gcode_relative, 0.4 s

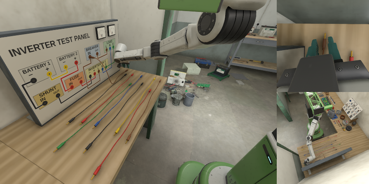R 903 -466 53, 12 -56 -82, -98 -20 0, 27. Base. Camera 388 475 518, 31 -76 -57, -91 -41 5

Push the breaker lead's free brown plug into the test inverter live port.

G91 G1 X-2.0 Y4.5 Z-24.5 A0.3 B0.7 C-8.0 S27.5
